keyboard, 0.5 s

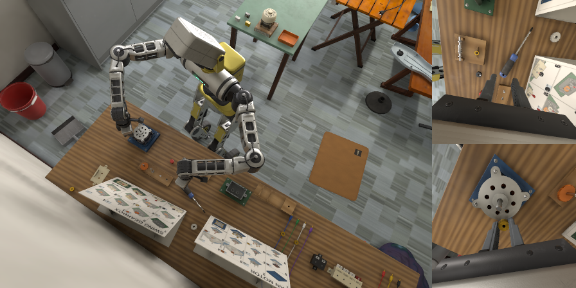R -421 1295 578, 0 100 0, 31 0 -95, 21. L -100 1232 301, 0 100 0, -53 0 -85, 33. Base. Camera 1394, 3 93 37, 100 -3 0

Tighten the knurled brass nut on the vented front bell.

R> d1 e64 x21
